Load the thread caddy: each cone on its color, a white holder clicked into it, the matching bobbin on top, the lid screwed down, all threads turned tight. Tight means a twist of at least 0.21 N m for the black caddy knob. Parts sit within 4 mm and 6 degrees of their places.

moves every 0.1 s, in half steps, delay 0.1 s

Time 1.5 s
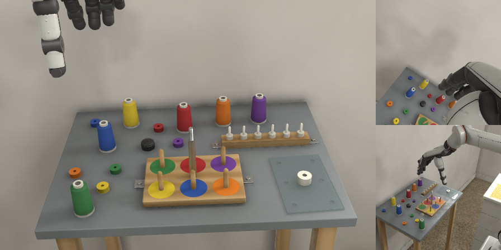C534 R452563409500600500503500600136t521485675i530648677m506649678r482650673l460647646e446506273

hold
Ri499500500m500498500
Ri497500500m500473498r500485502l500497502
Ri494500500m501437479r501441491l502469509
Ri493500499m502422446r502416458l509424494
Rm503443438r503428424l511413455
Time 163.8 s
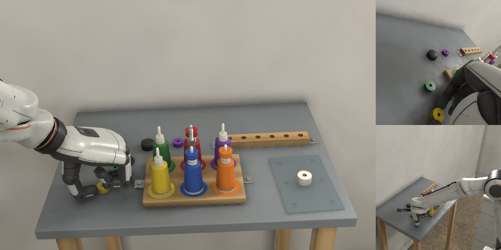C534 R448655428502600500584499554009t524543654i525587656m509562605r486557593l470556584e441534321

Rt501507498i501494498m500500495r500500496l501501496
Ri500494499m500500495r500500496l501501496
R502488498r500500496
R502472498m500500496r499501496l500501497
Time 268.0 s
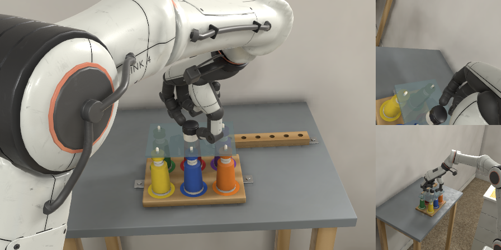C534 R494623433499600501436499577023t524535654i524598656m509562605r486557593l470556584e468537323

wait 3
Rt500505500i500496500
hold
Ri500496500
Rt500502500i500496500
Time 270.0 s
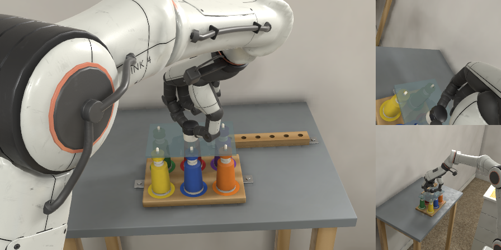C534 R494623433499600501436498577010t525544654i525588656m509562595r486557585l470558576e468537323

R500496498500514500500m500500496r499501496l500501497
R500496496500522500500
R500496496500524500500m500501497r499501497l500501498
R500498498500524500500m500502498r500502498
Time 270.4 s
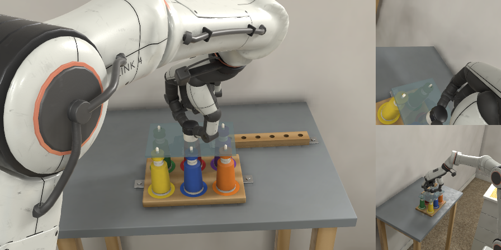C534 R494623433498600501446498584010t523544654i525588656m509562591r486558581l469559573e467536321

R500498498500524498500
R502498498500524498500
R502498498500526498500r499502499
R502498498500526498500
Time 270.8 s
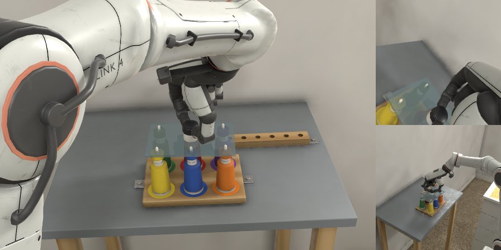C534 R494623433499600501461499592011t521543654i525588656m509564589r486560580l469559573e464534317

R502498496500526498500
R502498496500526500500
R502498498500524500500
R502498498500522498500t508520492
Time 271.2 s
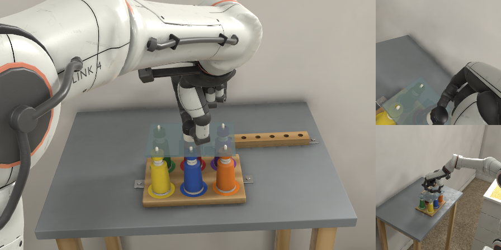C534 R493623433498600502478498598011t520544654i525588656m509564589r485561579l469559573e460532313

R502498498500516498500
R504498498498512498500
R504498498498510498500
R504498496500510498500
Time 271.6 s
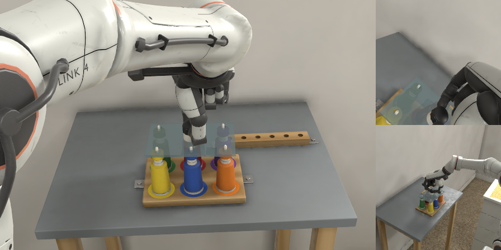C534 R493623433499600501488498599011t519543654i525588656m509564589r485561579l469559573e459531311

R504498496500510498500t510521491
R504498498498512500500
R504498498498512500500
R504498496498510498500
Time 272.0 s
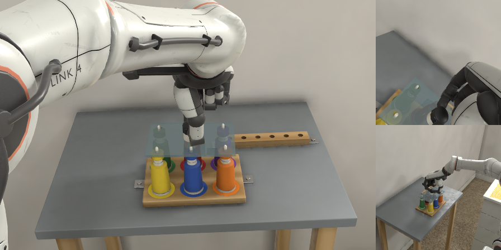C534 R494623433499600502494498600011t521543654i525587656m509564589r485561579l469559573e458531310

R502496496500510498500
R502496496500510500500
R500496496500510500500
R500496496500514500500
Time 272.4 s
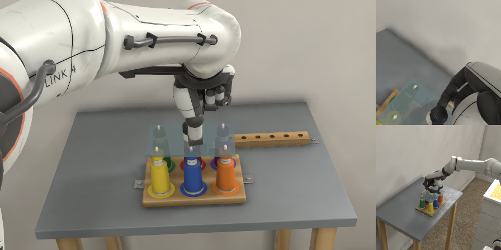C534 R494623433499600501499499600010t521544654i525587656m509564589r485561579l469559573e457531309

R500496496500522500500
R500496496500526500500
R500498496500526498500
R500498496500524498500
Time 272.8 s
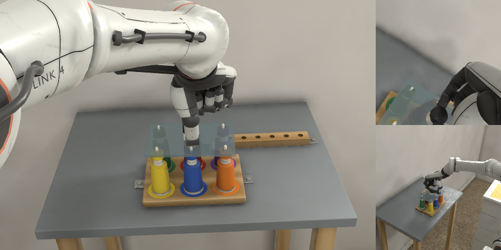C534 R494623433499600501513499599010t519544654i525587656m509564589r485561579l469559573e456530307

R500496496500518500500t512521491i504482490
R502496496500512500500
R502496496500512498500
R500496496500512498500
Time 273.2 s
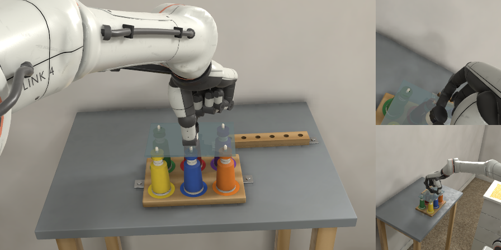C534 R494623432500600501523499597010t520544654i527587656m509564589r485561579l469559573e455530306

R498496496500510500500
R500496496500512500500
R500496496500512500500
R500496496500512500500t513521491i501481490
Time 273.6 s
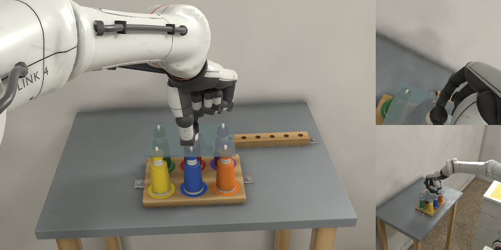C534 R494623432500600501529499596010t519544654i527588656m509564589r485561579l469559573e454530306

R500496496500512500500
R500496496500512500500
R502496496500512498500
R502496496500512498500t514521491i503482491
